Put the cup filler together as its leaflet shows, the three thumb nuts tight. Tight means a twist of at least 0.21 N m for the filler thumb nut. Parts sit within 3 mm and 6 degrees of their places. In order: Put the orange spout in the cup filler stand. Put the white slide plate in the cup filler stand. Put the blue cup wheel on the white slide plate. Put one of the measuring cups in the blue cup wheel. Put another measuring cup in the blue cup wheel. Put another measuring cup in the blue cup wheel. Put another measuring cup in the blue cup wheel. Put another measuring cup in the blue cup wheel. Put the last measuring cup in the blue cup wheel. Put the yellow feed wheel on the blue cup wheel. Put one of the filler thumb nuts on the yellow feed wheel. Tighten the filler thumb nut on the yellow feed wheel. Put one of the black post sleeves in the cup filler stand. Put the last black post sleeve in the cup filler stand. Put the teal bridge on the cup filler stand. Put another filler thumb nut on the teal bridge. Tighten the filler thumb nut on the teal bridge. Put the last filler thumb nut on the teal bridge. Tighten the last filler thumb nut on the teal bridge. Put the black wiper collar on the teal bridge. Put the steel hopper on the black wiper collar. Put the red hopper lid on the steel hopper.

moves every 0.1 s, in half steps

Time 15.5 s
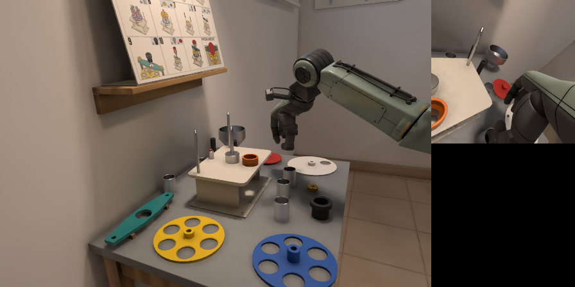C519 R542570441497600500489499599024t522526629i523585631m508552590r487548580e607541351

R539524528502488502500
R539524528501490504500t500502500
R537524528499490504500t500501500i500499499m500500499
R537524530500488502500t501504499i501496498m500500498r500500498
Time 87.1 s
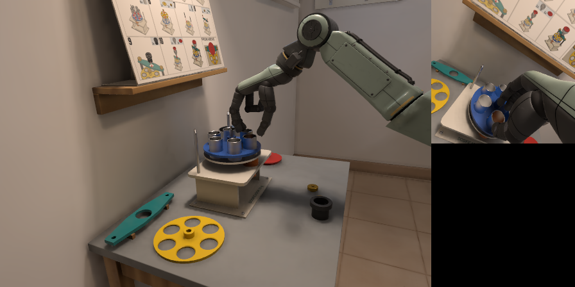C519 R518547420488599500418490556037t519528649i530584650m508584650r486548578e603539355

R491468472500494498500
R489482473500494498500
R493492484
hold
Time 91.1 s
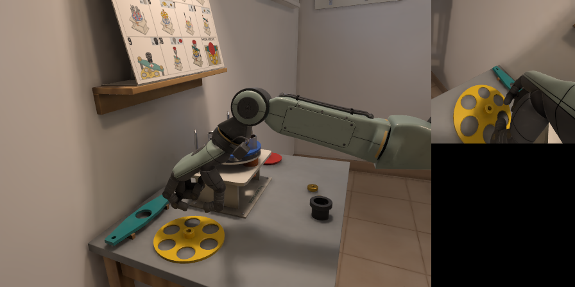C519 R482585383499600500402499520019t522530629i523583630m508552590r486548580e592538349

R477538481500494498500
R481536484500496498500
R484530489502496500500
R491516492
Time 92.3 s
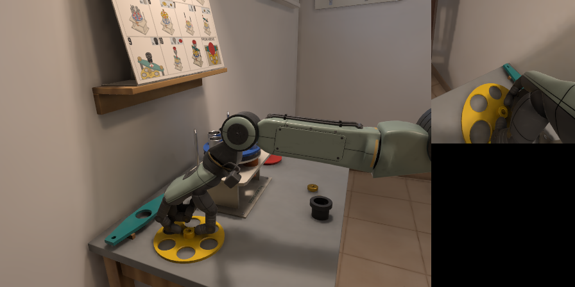C519 R477595379500600500401500517016t522532629i523581630m508552590r486548580e589537349

R500510500t500510500i501490500
Rt500508500i501490500
Rt500497499i500498499r500500499
Rt501503496i502493495m500500497r500500497
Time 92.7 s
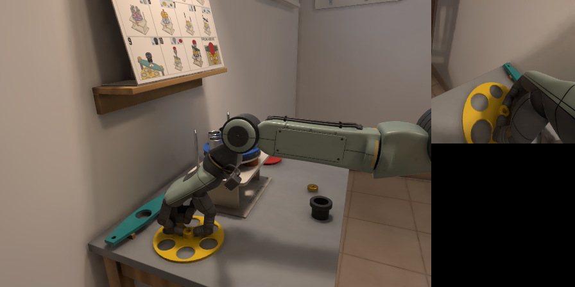C519 R477596379500600500401500517009t522535629i524575631m508552590r486549580e589537349

Rt502510493i503488492m500500496r500500496
Rt502513494i503488494
Rt502515494i502486494m500500496r500500496
Rm500500496
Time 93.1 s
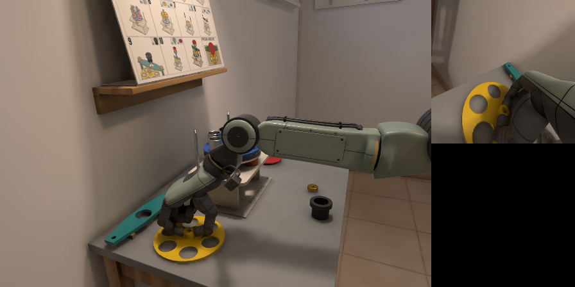C519 R477596379500600501401500517007t523537628i525573630m508552584r486549575e589537349

Rr500500497
Ri502485493m500500496r500501497
hold
Rm500500496r500501497
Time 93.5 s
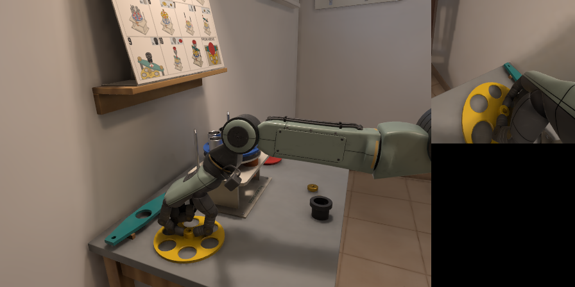C519 R477596379500600501401500517007t523537628i524573630m508552580r486549572e589537349

R502490500
R502472500m500501497r500501497
R506448499
R517422497498498500500
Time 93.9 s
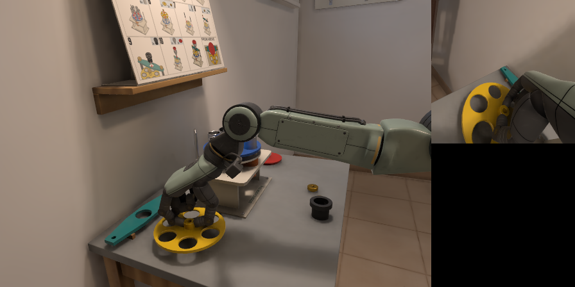C519 R479588379500600500401500516008t523537628i524573630m508553577r486551568e590537349

R527406499m500501499r500501499
R534400502500496500500
R541402510500496498500
R547406519500496498500
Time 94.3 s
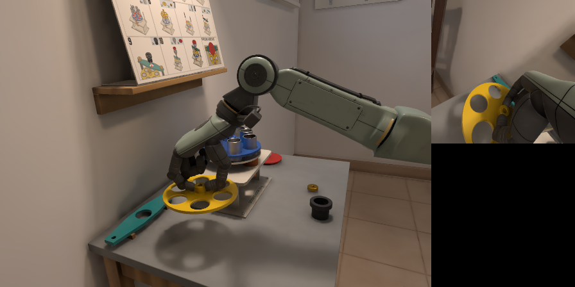C519 R487567380499600501401499514008t523537628i524573630m508554576r486551568e592538349

R551410530498496498500
R554416539498494498500
R556422549
R555432562500496498500
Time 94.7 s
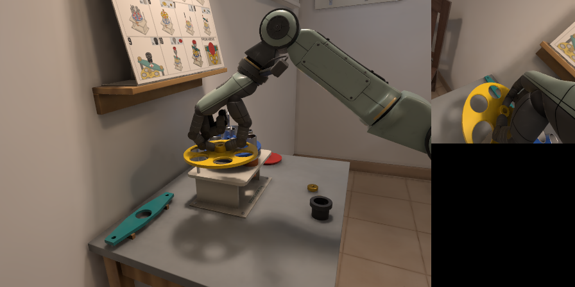C519 R499549389499600500401499511008t523537628i524573630m508554576r486551568e593538353

R551442573500494498500
R545452584498494498500
R533466596498496498500
R517480603500496498500
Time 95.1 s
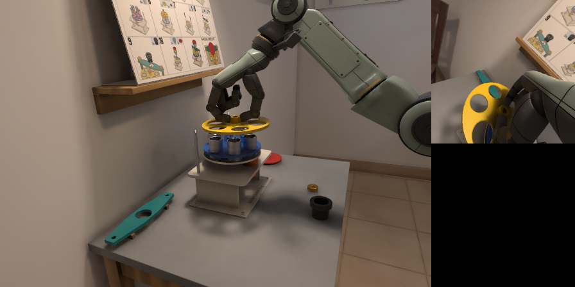C519 R507540408499600500400499507008t523537628i524573630m508554576r486551568e590535363

R503496600
R492510592500498498500
R490518573
R491520549502498500500
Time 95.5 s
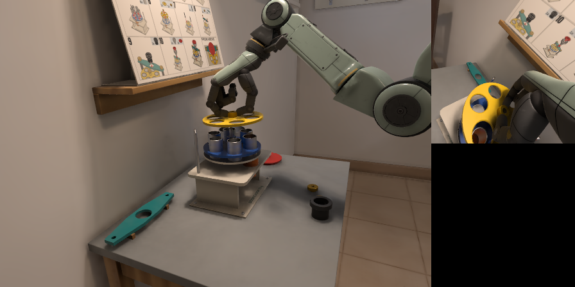C519 R506542425501600499400501505008t523537628i524573630m508554576r486551568e586529375

R493516527
R496508509
hold
hold
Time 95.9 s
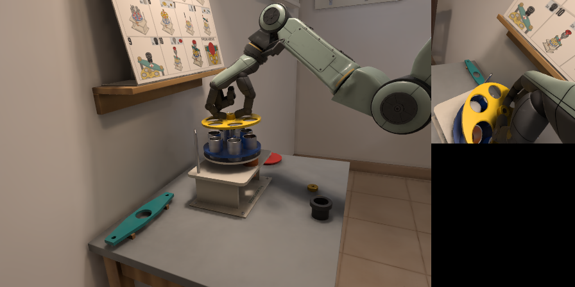C519 R506544429500600500400500504008t523537628i524573630m508554576r486551568e585529376

hold
R500504500502504502500
R500508500501506504500
R500510500501504504500
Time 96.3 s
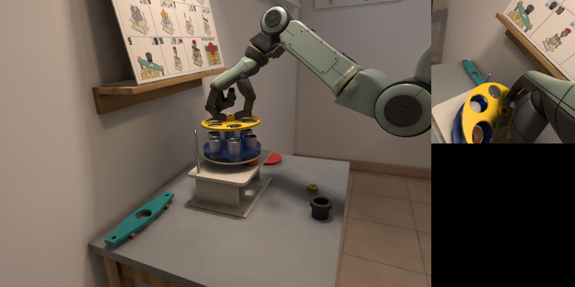C519 R505546429498600501400498507008t523537628i524573630m508554576r486551568e586530375

R500510500502504502500
R500514500
R500520498
R500524500500500502500
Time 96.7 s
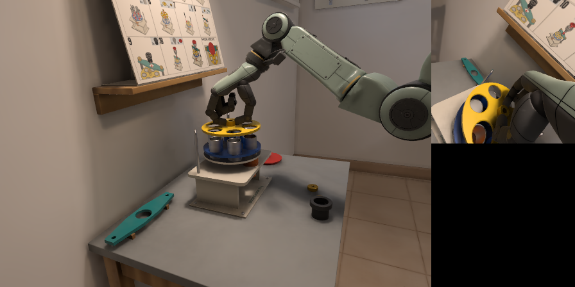C519 R505549429498600501400498508008t523537628i524573630m508554576r486551568e588531373

R500524500
R502514500
hold
hold
hold
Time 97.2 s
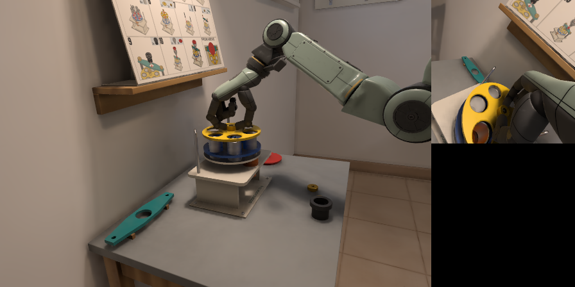C519 R505552429497600501400497508008t523537628i524573630m508554576r486551568e589532372

R500504498
R500510498
R500512500
R500510500
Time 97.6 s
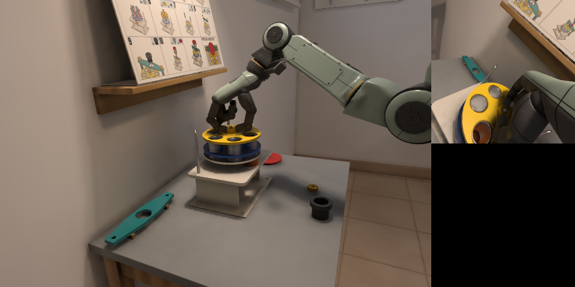C519 R505554429497600501400497508008t523537628i524573630m508554576r486551568e589532372

R500506500
hold
hold
hold
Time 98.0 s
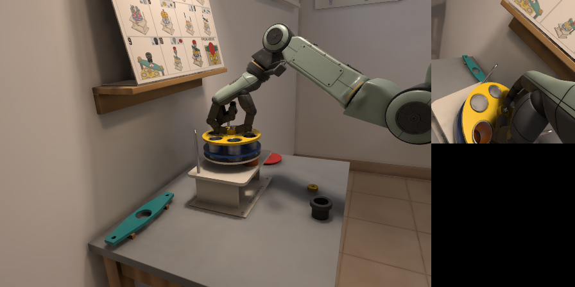C519 R505555429497600501400497508008t523537628i524573630m508554576r486551568e590532371

R500500500500504500500
R500500500500506500500
hold
hold
hold
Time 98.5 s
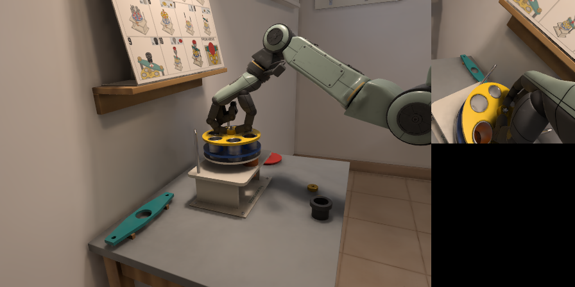C519 R505555429497600501401497511008t523537628i524573630m508554576r486551568e590532371

Rt500507497i501492496
Rt501500500i500499500
Rt500499500i500501500
hold
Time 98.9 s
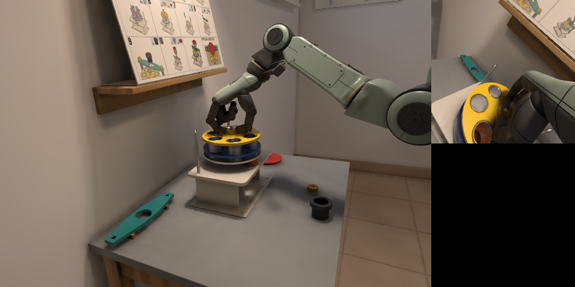C519 R505554429497600501401497511010t523536628i524575631m508554576r486551568e590532371

Rt500499500
Rt500498500i500501500
Rt500494500i499505500m500500501r500500501
Rt500493500i499508499m500499506r500498505
Rt499496500i499506499m500498509r500499506
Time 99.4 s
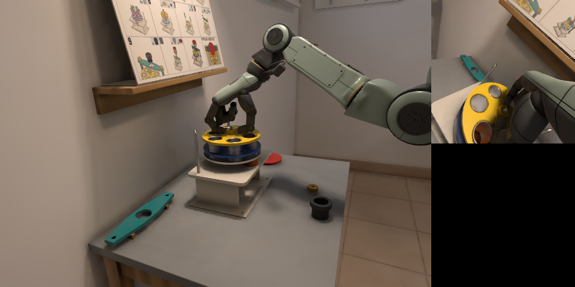C519 R505555429497600501401497511019t523529628i523581630m508553579r486550570e590532371

Rt500501500i500502500m500498509r500499506
R500492500m500500507r500499506
R500478500t500502500m500500505r500499506
R504464499r500499504
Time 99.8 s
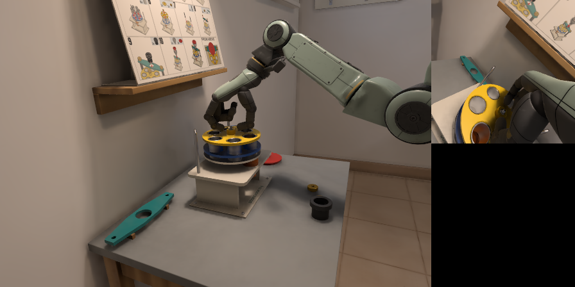C519 R506551429497600501401497511017t523531628i523582630m508552589r486549578e589532371

R513458498r500499502
R527462497
R542472494
R561488491498498500500
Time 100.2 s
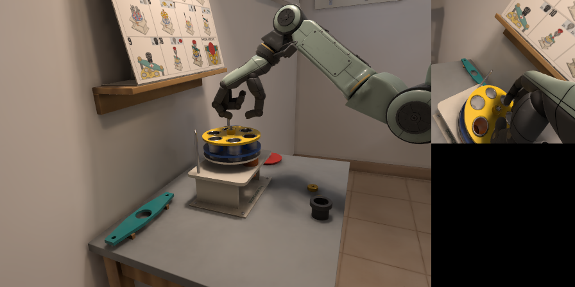C519 R513544428497600502401496511017t522531628i523582630m508552589r487548579e591532372

R579502491
R589514491498496498500
R594526489
R590538489
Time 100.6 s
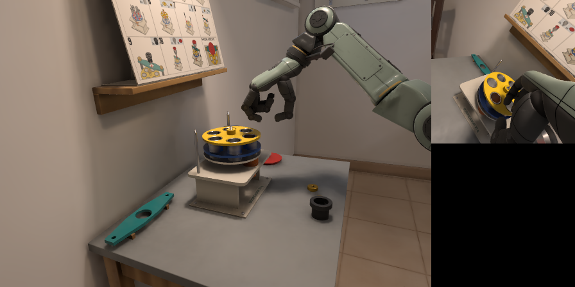C519 R532548426497600501400497509017t522531628i523582630m508552589r487548579e601536366

R583550490498498498500
R571556491
R556558494
R541552498
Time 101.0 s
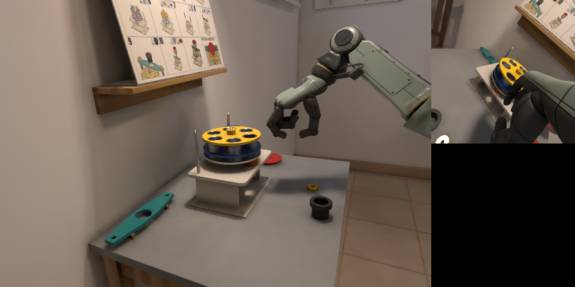C519 R547560424497600500400497508017t522531628i523582630m508552589r487548579e610540356

R527540497
R515524499
R506510499
hold
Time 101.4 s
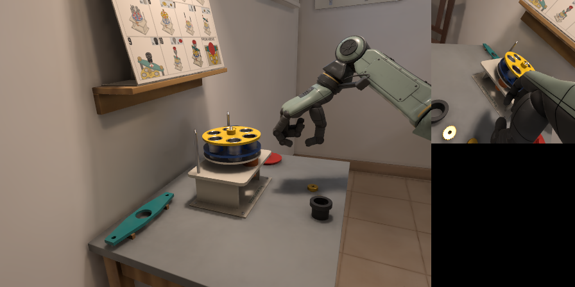C519 R550564424498600500400498508017t522531628i523582630m508552589r487548579e612541353

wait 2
Rt500497505i499505507m500500505
Rt500486516i500518517m499502524
Rt501470520i503533519m498526549
Rt500465514i505534511m500565553
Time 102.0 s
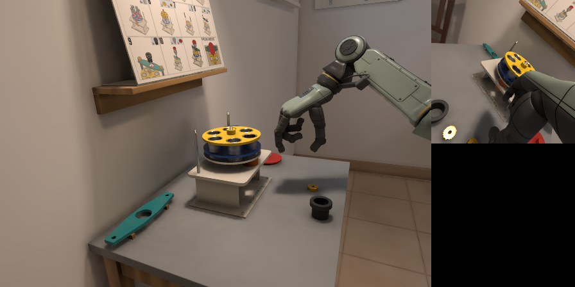C519 R550564424498600500400498508057t523510647i524609650m506563628r487548579e612541353

Rt499470504i507524502m501563535
Rt497484498i506510498m502546511
Rt497493498m501521500
hold
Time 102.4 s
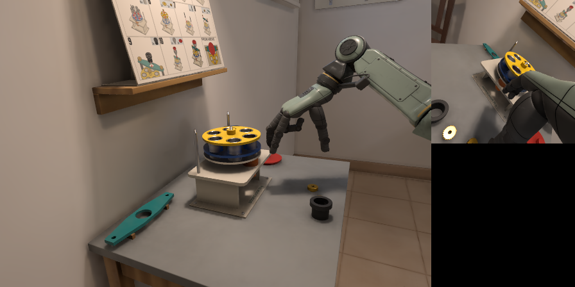C519 R550564424498600500400498508115t520488647i531625649m508623650r487548579e612541353

hold
R508506500t500506501i500496501m500499500
R515512499500500498500t500510501i500492501m500495500
R519520497t500512501i500490501m500491500
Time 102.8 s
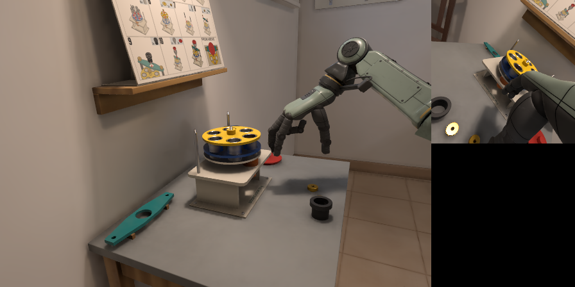C519 R551566423499600500400499508111t520493648i531621650m508624650r487548579e613541352

R518528499t500512501i500490500m500489500
R516534499t500511500i500490500m500489500
R515534499t500511500i500490500m500489500
R515534499t500511500i500489500m500489500
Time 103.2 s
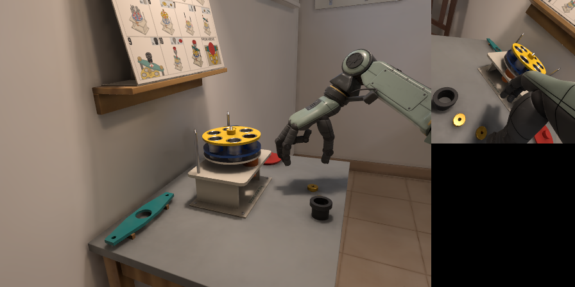C519 R555574423499600500400499508080t520509649i531606650m508608650r487548579e614541349

R513534498t500511500i500489500m500489500
R513536498500500498500t500511500i500489500m500489500
R513534498t500510500i500489500m501489500
R513534498t500509500i500489500m501489500
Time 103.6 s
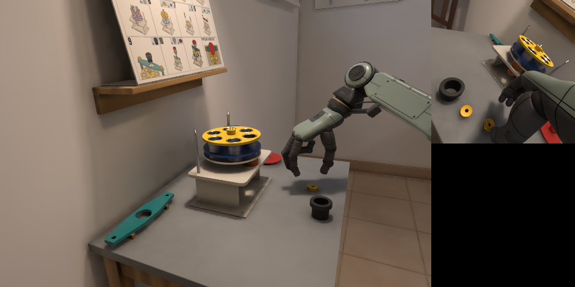C519 R558581423500600500400500508053t520521649i531592650m508595650r487548579e616542346

R513534498t500508500i500489500m500489500
R513532498t500507500i500494500m500489500
R508528500t500502500i500495500m500495500
R504516499t500503500i500498500m500496500
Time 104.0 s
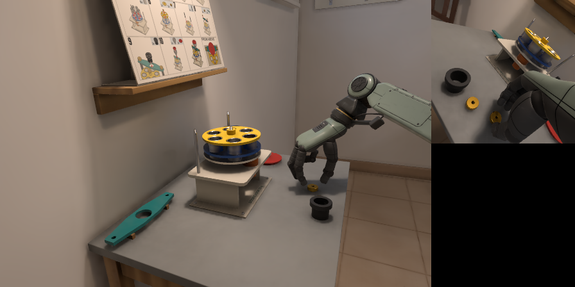C519 R561588423500600500400500508036t520528649i531583650m508584650r487548579e616542344

Rt500504499i500496499m500498499
R500500500t499500500i500499500m500499500
Rt500501500
R500502500i500501500
R500510500i500501500
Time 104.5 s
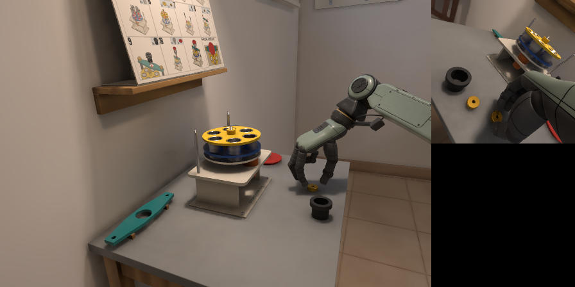C519 R561588423500600500400500508033t520530649i531581650m508583650r487548579e616542344

R500520500t500501500i500498500m500498500
R500524500t500504500i500494500m500495500
R500520500t500508500i500490500m500492500
R500512500t500510500i500495500m500495500
